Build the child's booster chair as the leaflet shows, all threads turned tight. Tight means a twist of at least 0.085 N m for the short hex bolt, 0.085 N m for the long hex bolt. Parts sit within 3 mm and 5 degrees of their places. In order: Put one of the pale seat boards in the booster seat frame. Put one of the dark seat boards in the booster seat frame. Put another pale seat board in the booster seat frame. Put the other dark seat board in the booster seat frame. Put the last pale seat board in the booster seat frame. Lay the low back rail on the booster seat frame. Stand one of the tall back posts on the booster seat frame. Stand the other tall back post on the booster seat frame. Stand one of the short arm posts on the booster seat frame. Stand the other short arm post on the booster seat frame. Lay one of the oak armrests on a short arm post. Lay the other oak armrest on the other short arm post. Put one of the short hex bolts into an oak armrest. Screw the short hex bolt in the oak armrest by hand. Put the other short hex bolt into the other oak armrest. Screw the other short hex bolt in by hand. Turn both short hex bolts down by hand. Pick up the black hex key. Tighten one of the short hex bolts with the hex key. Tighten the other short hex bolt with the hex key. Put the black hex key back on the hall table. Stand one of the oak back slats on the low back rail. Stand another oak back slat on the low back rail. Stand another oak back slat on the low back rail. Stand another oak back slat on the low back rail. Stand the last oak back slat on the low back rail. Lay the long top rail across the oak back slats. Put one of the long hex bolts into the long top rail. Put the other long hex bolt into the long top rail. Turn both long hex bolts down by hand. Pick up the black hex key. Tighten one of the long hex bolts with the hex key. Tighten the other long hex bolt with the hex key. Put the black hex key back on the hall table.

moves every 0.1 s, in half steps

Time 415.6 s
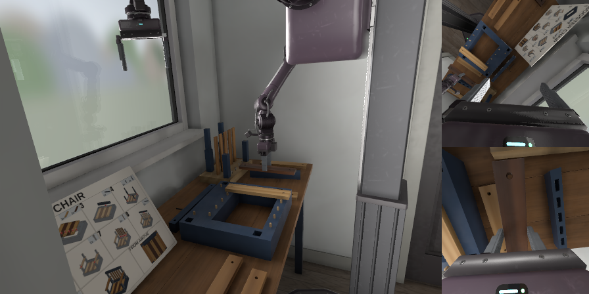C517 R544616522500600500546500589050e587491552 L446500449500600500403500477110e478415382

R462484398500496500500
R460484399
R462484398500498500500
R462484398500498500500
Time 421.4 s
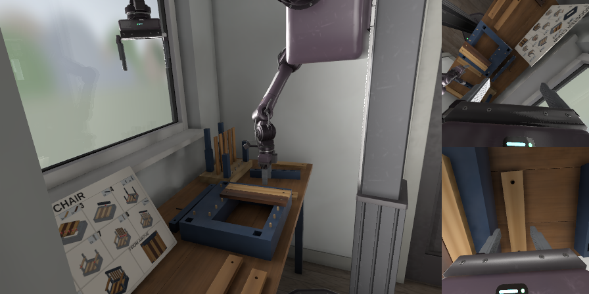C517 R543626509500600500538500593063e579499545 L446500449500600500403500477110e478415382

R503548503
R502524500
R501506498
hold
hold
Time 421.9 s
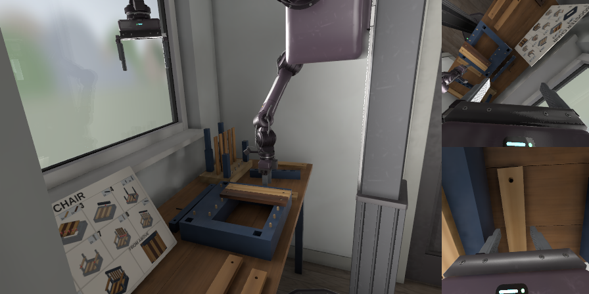C517 R542631509500600500538500593063e578502542 L445500449500600500403500477110e478415382

hold
hold
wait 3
R504516499
R504534499
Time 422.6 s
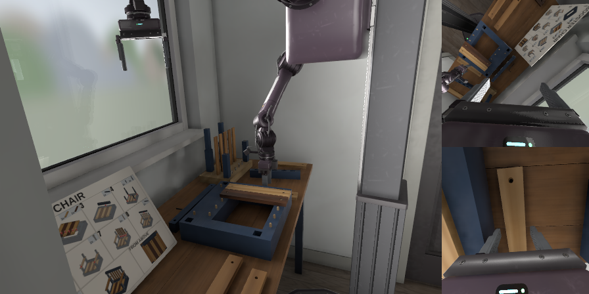C517 R542632509500600500538500593063e577503542 L445500449500600500403500477110e478415382

R502536500
R502530500500498500500
R501516498
R504504499
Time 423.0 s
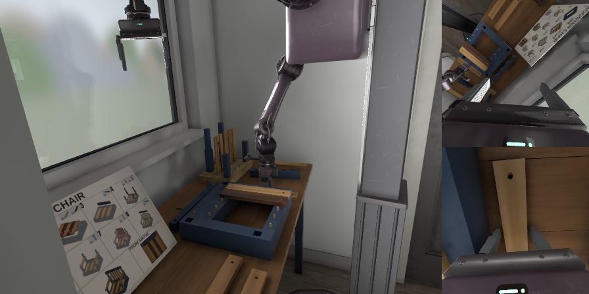C517 R543639509500600500537500593063e576507538 L445500449500600500403500477110e478415382

hold
hold
R500498500500500500460
R500498500502500500460
R500500500500500500460
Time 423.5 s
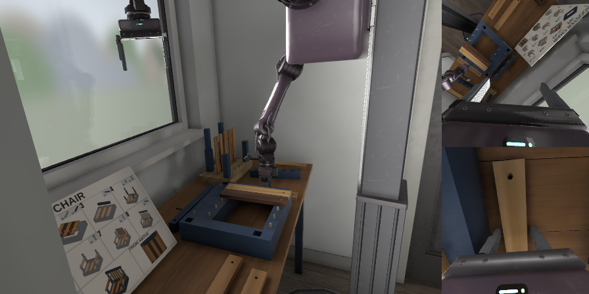C517 R543639509500600500537500593063e576507538 L445500449500600500403500477110e478415382

R501500498500500500500
R502498500500500500460
R501498498500500500490
R502496500500500500490
R502482500500500500490
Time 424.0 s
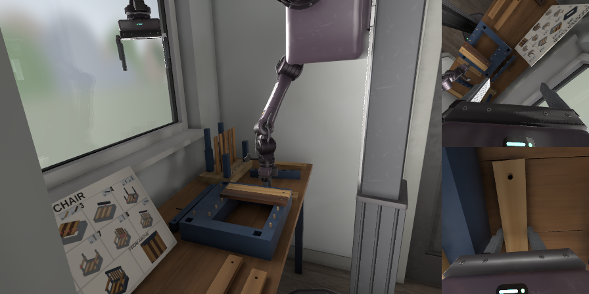C517 R543639509500600500537500593050e576507538 L445500449500600500403500477110e478415382

R502466500
R502450500
R502438500
R500420500e507454537
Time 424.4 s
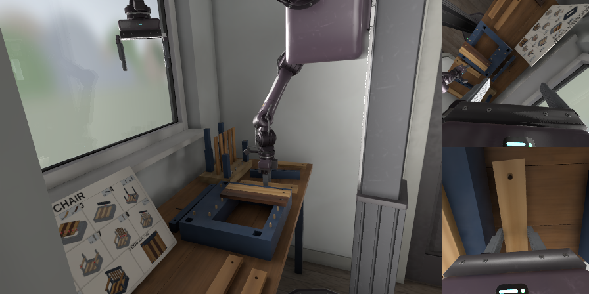C517 R543630509500600500537500593050e578501543 L445500449500600500403500477110e478415382

R499406494e507450535
R493404479e504458526
R484412461500502500500e491470513
R473432441
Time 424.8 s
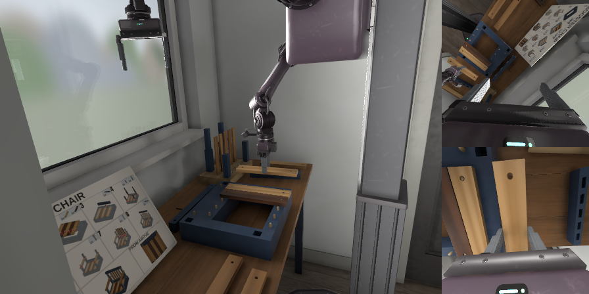C517 R540608505500600500538500593050e579492550 L446500449500600500403500477110e478415382

R464456423
R459482413500502500500
R458500408500504500500
R458510408
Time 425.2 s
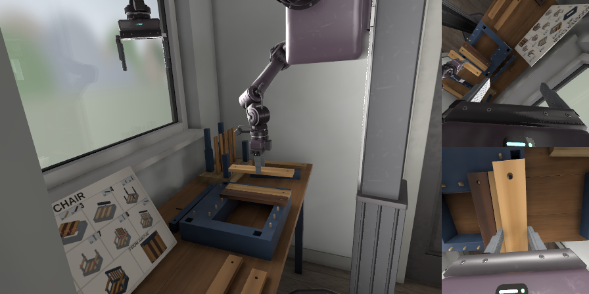C517 R533603489500600500539500592050e567497541 L445500449500600500403500477110e478415382

R458514409500502500500
R458514409
R459516411500502500500
R465526420
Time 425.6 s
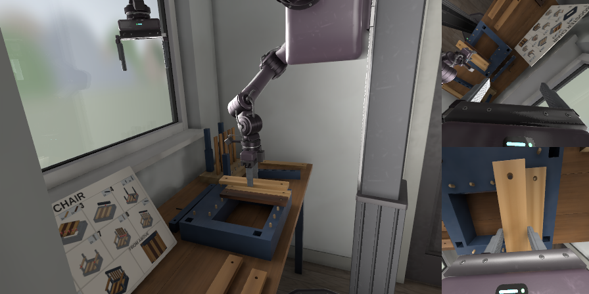C517 R521607466501600500541499591050e554504524 L445500448500600500403500477110e478415382

R471534435500502502500
R485538465
R498536490
R502522501
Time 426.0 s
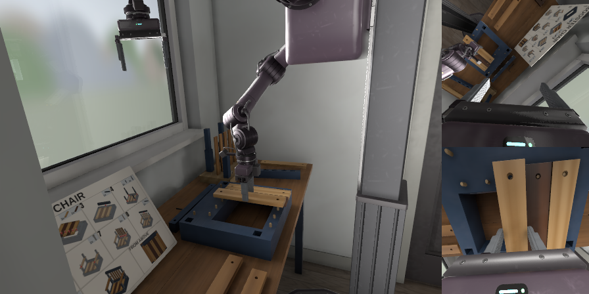C517 R517615457500600501542499591050e551509513 L445500448500600500403500477110e478415382

R503506503
hold
hold
hold
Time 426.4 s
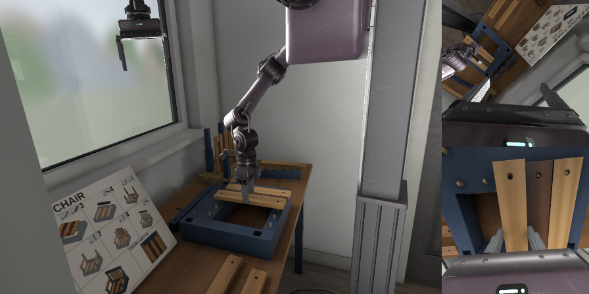C517 R517616458500600500542500591050e551509513 L445500449500600500403500477110e478415382

hold
hold
hold
hold
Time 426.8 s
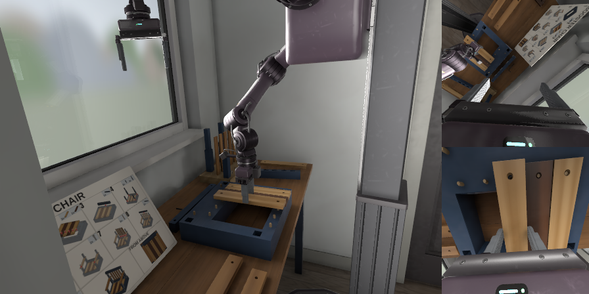C517 R517616457500600500541499591050e551509513 L445500448500600500403500477110e478415382

hold
R502502501498500500500
R502504501
R502506501
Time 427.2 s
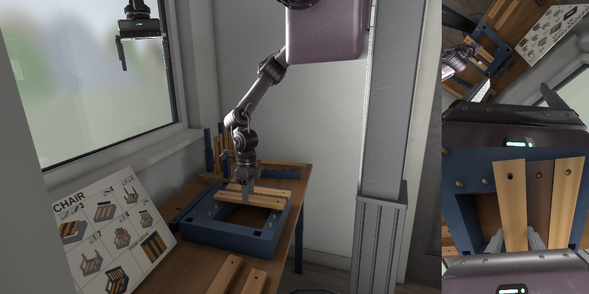C517 R517617458500600500541500591050e551509513 L445500448500600500403500477110e478415382

R502506501
R502506500
R504508499
R504508499
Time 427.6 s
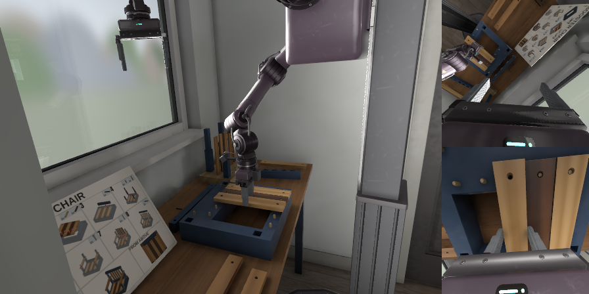C517 R517619458500600500542500591050e552510512 L445500448500600500403500477110e478415382

R502506500
R502502500
hold
hold
R502498501500500500500 L502496501
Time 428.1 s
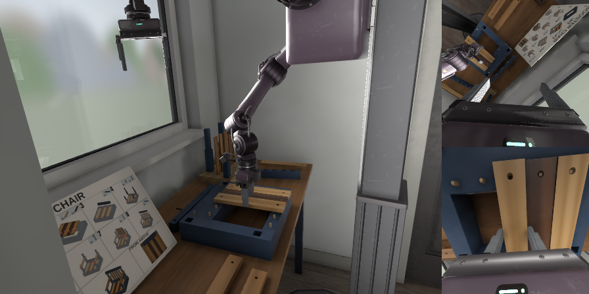C517 R517620458500600500542500591050e551510511 L445500448500600500403500477110e478415382

hold
hold
hold
R502498500500500500513 L506498500500500500460
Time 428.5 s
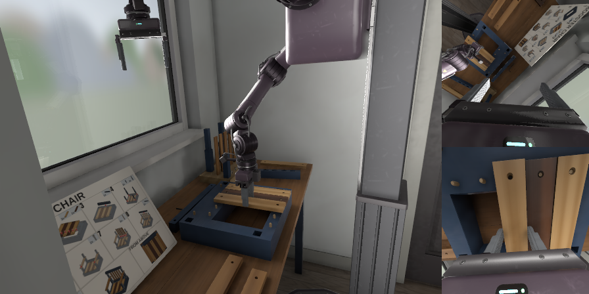C517 R517620458500600500542500591050e551510511 L445500449500600500403500477110e478415382

L506498499500500500460
L504498499500500500460
hold
hold
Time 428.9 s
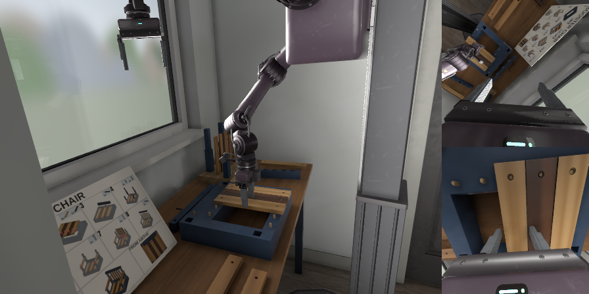C517 R516620458500600500542500591063e551510511 L445500448501600500403501477093e478415382

L504500501500500500465
hold
hold
hold
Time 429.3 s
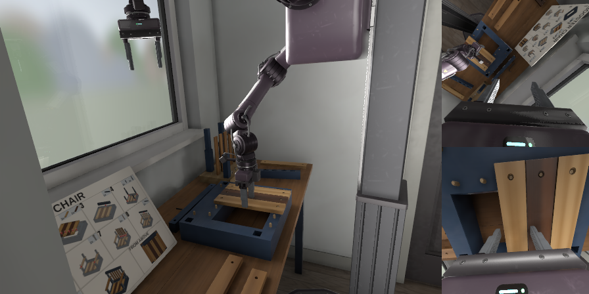C517 R516620458500600500542500591063e551510511 L445500448501600500403501477065e478415382

R502500501
R502494501 L505502495500502502500
R504476501498500500500 L506516482500510502500
R504456501 L508534465500518500500
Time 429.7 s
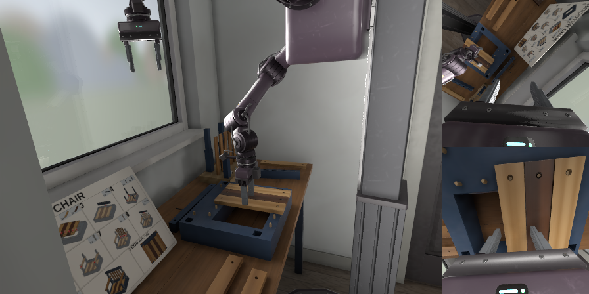C517 R517616458500600499541500591063e551510513 L446503446500600500402500483065e478416380

R502434501 L509552448500528500500
R500416508 L510564435500534500500e487542448
R500404515 L511570429500536500500e487554441
R502402524500498500500 L509570430500536500500e491560440
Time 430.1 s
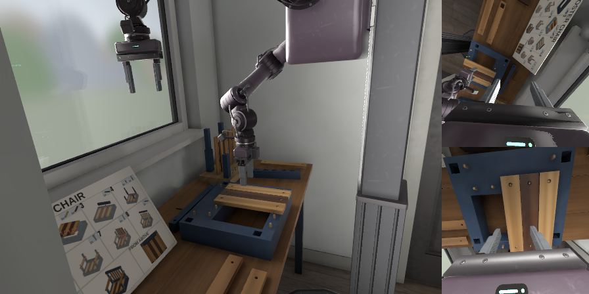C517 R516600459500600499541501591063e551504520 L447515433500600500400500505065e476424367

R501404535e487442545 L511570431500536500500e493566442
R499408546500498500500e475414548 L512570433500536500500e500568442
R500412556500496500500e475396550 L511570431500538502500e506568443
R501418562501496498500e487390547 L511570431500538502500e515572445
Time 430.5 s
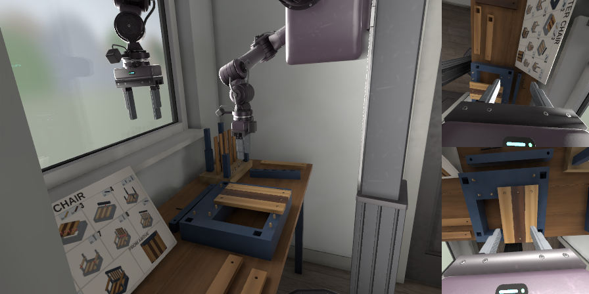C517 R516577471499600499539501592063e548486532 L448534416501600501407500536065e476439353

R500422566501496498500e501396545 L511568431500536500500e520570448
R499426570500496498500e518404545 L511570429498536500500e525566452
R498426575500496498500e532420545 L511570431499538502500e529562453
R498428575500494500500e542438543 L511570431500538502500e533548459
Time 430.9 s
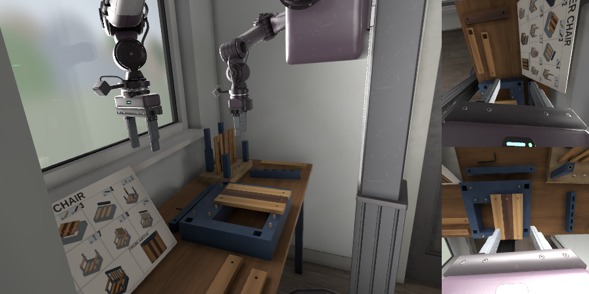C517 R515561486500600499536501593063e552465542 L450550400500600500421500561065e482455341

R498428573500494500500e542432535 L511570429500536500500e532532465
R498428573e540428529 L509568432500536500500e530524472
R498428573500496500500e545422522 L509570430500538502500e529520476
R498428573500494500500e545432515 L509570430500538502500
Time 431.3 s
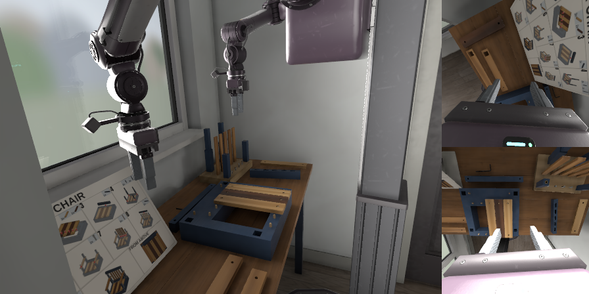C517 R514545502500600499533501595063e562449549 L451566384501600500441500581065e490461333

R498428573e546438511 L509570432500538502500
R498428573500496500500e545438505 L509568432500538502500
R498428575500496500500e544448503 L511568431500536500500
R498428573500496500500e539458500 L509568432500536500500
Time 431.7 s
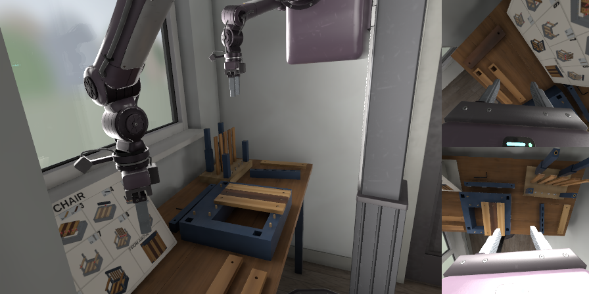C517 R513529519500600499530501596063e574436552 L453582369501600500466500594065e494462331

R498428573502496500500e535452493 L509570430500538502500
R498428573502496500500e529456491 L509570430500538502500
R498428573500496500500e527462491 L509568430500538502500e480516518
R500428572500494498500e520456482 L509568432500536502500e480526519
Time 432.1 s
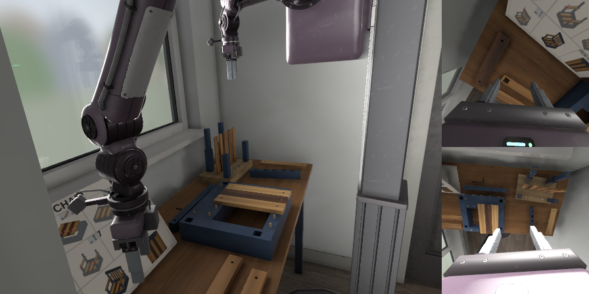C517 R512513535500600499526501597063e583427551 L454597354500600501493499600065e491464333

R499430570e512460481 L514576424500540500500e477536522
R499438562502496500500e504468484 L513572429500538500500e477542524
R500454548e500470484 L509568432500536502500e480550528
R502470532e497474482 L511572431500536502500
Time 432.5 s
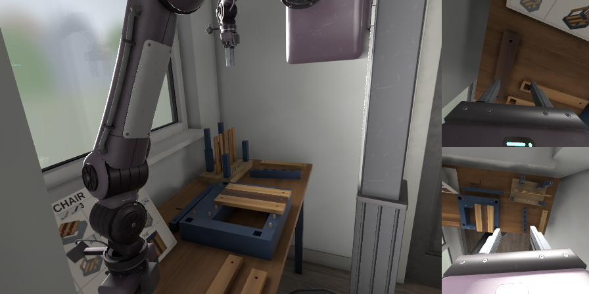C517 R512501547500600500524500597063e586419547 L455614337500600501523499597065e486473338

R504484516500500500500e495486487 L509574438498532500500
R503496503 L508570450498526500500
L506558474500514502500
L504540491
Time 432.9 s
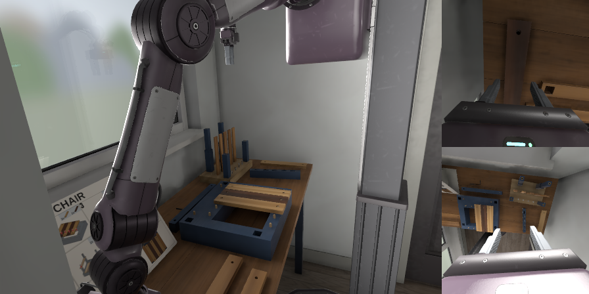C517 R511500548501600499524500597063e586417545 L456629329501600501538499593065e485489347

L502518500
L502502500498500500500
L502498501
hold
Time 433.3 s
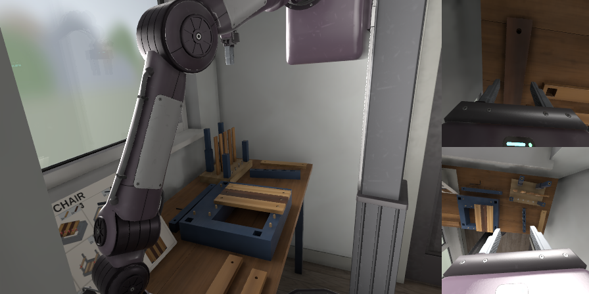C517 R512500548500600499524500597063e586417545 L456631329500600500538500592065e486492348

hold
L502498500
L500498500
R507500502
hold
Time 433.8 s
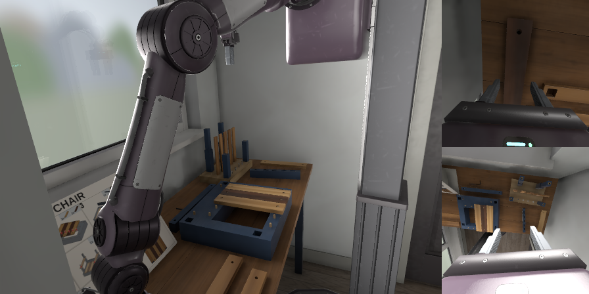C517 R512500548501600500524500597063e586417545 L456631329500600500538500593065e486493348

hold
hold
hold
R502498500
hold
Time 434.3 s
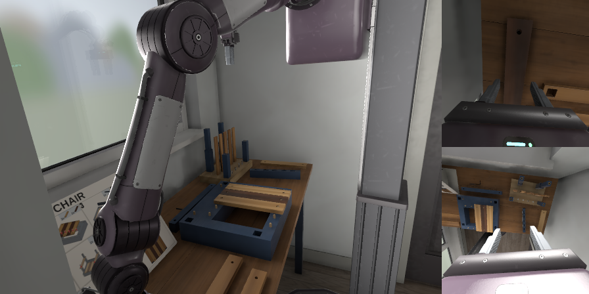C517 R512500548500600500524500597063e586417545 L456631329500600500538500593065e486493348

hold
R504500501
L502502500
L501516498
L500528500
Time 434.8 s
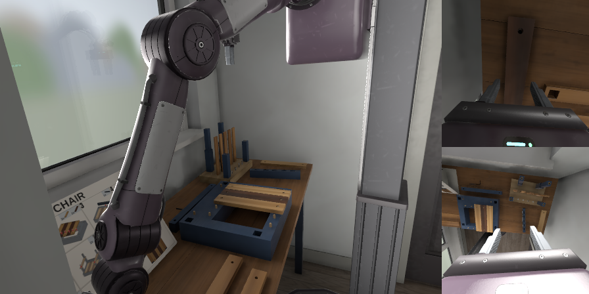C517 R512500548501600500524500597063e586417545 L456634328501600500538500593065e486495350

L500532500
L502528500
L502514501
hold
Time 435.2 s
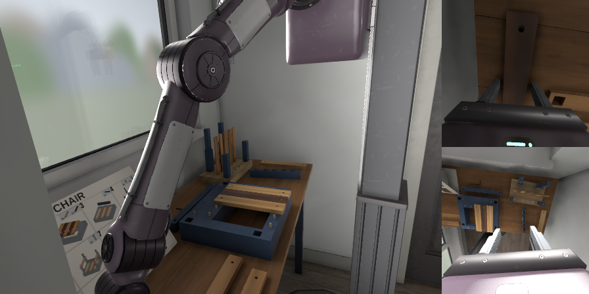C517 R512500548501600499524500597063e586417545 L456639328501600500538500593065e490504354

hold
L504498501500502502460
L504498499500502502460
L502498500500500500460
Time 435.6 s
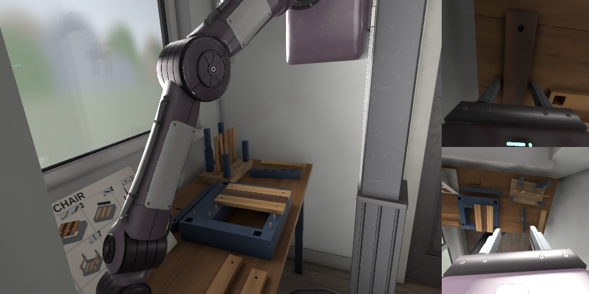C517 R512500548500600500524500597063e586417545 L456639328500600500539500592063e490503354

hold
L502498501500500500460
L502498501500500500490
L502496501500500500490
L502486501500500500490
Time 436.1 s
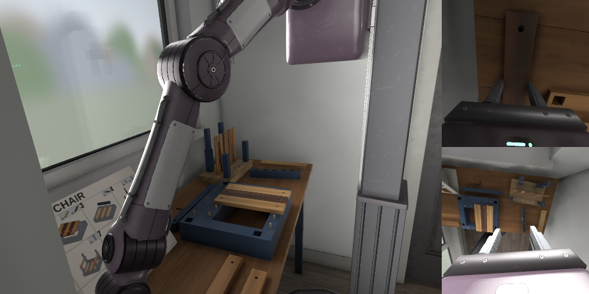C517 R512500548501600500524500597063e586417545 L456638329500600501538499592050e490504354

L502470500
L506456507
L513446519
L526452547
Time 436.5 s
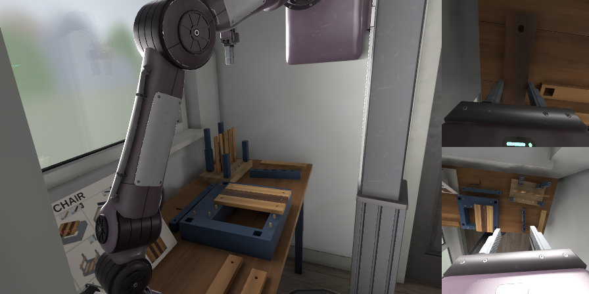C517 R511500548501600500524500597063e586417545 L457630330500600500538500592050e485491348

L538468577
L545480594
L546482598
L548482597500502500500
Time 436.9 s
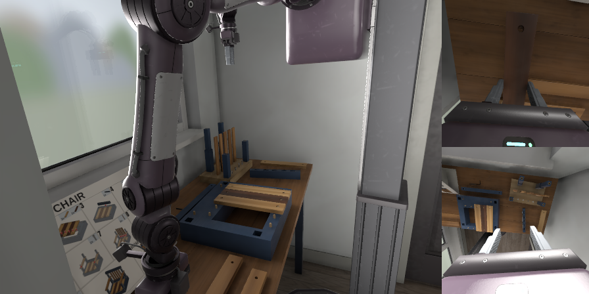C517 R512500548501600499524500597063e586417545 L467624352500600500539500592050e484482344

L548482597
L547482595
L548480597
L548482597
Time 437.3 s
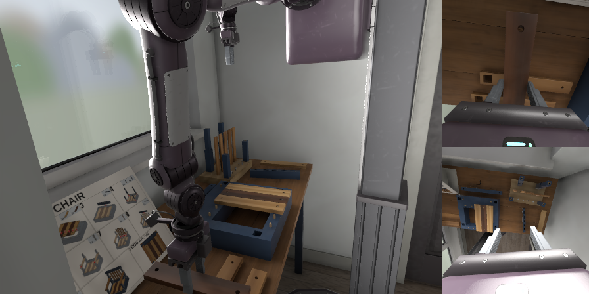C517 R512500548501600500524500597063e586417545 L477621373500600500539500592050e483480344

L547482595
L548482597500502500500
L547482595
L545482596
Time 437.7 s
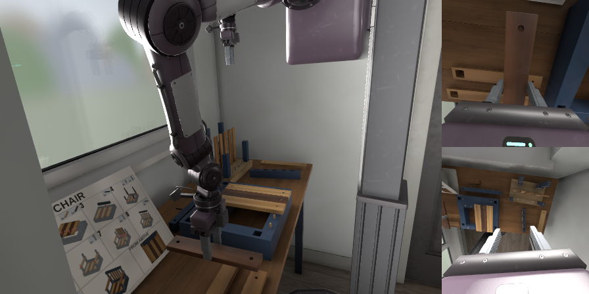C517 R512500548501600500524500597063e586417545 L487617394500600500540500592050e480484350

L545482596
L548482597502502500500
L547482595
L547482593e483534570
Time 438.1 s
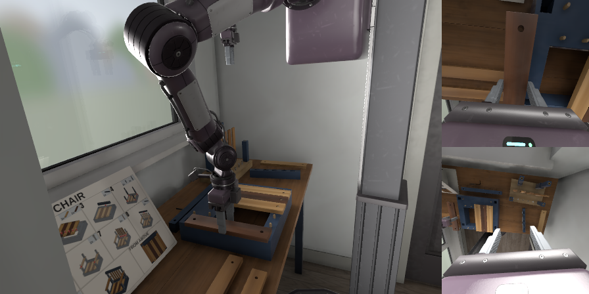C517 R512500548501600500524500597063e586417545 L496614413500600501541499591050e477491360

L547482595
L547482595
L547482595500502500500
L545490588
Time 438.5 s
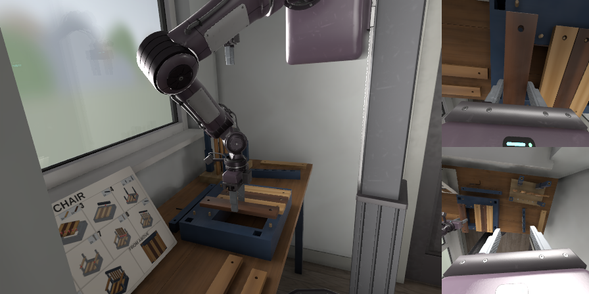C517 R512500548501600499524500597063e586417545 L507610437500600501542499591050e476499377

L541504578
L528520555
L512532524
L502530501500500500500
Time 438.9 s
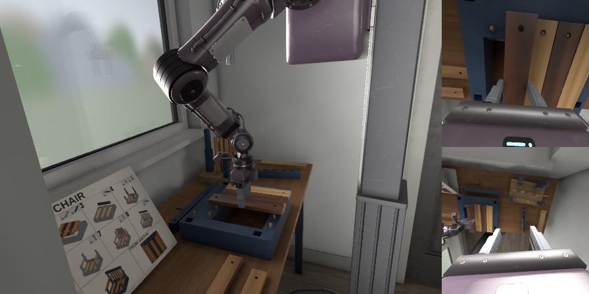C517 R512500549500600499524501597063e586417545 L512615447500600500542500591050e479506389

hold
hold
hold
hold
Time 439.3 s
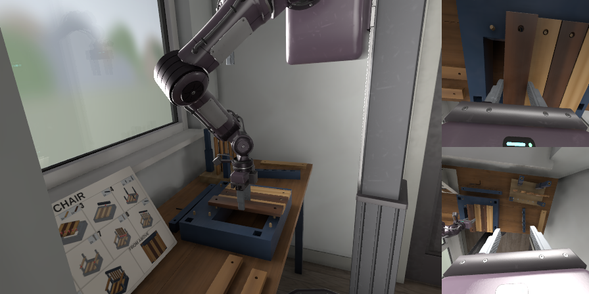C517 R512500548500600499524500597063e586417545 L512616446500600500542500591050e480507389

hold
hold
L500500498
hold
hold
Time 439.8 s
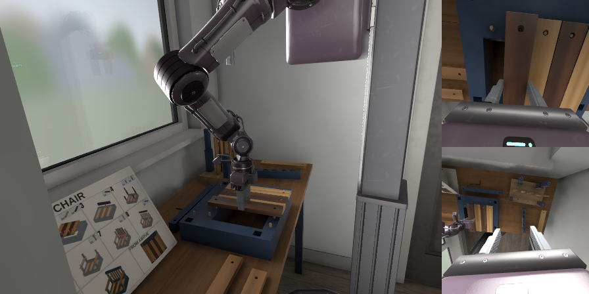C517 R512500548500600499524500597063e586417545 L512616446500600500542500591050e480507389

hold
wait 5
L501500498
L499502494
L497504495
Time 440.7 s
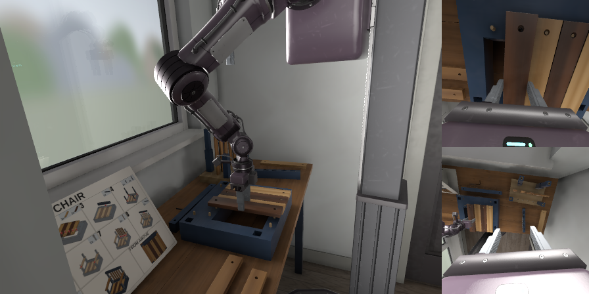C517 R512500548500600499524500597063e586417545 L512617446500600500542500591050e480507389

L497506497
L501506498
L501506498
L501508498
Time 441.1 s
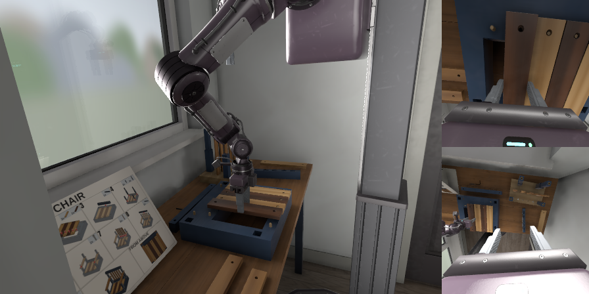C517 R512500548500600499524500597063e586417545 L511619446500600500542500591050e480507389

L501508498
L501506498
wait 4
L501500498500500500513
hold
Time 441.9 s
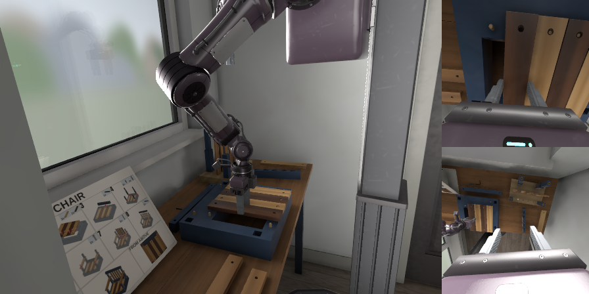C517 R512500548500600499524500597063e586417545 L511620446500600500542500591050e480508389

hold
hold
hold
hold
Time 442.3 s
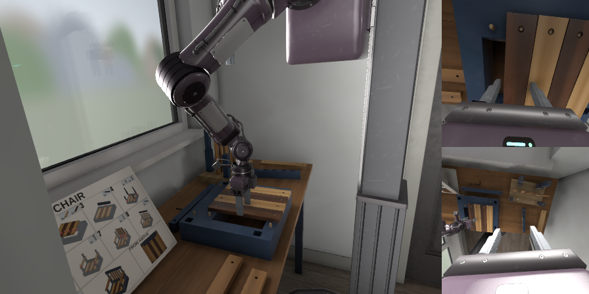C517 R512500548500600499524500597063e586417545 L511620446500600500542500591063e480508389

L500488500
L500470500
L502448500
L501426498e479470489
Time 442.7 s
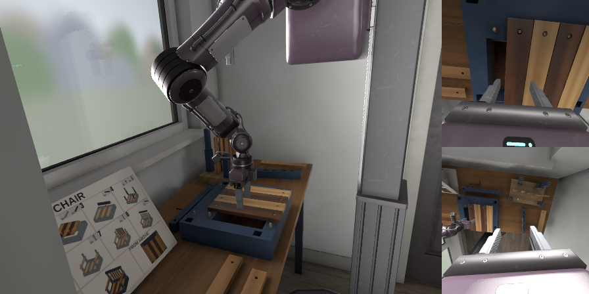C517 R512500549500600499524500597063e586417545 L512613446500600500542500591063e479506388

L500408498
L501402498
L500398500
L496398499500500500500e476460504
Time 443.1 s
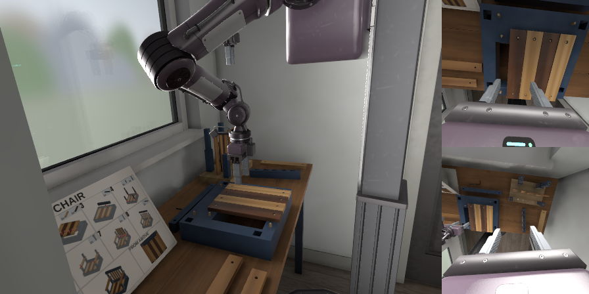C517 R512500548500600499524500597063e586417545 L511589446500600501542499591063e474498385

L492398500e465440515
L483398498498498500500e458416523
L475402498498496500500e459400519
L465406501498494499500e468394510
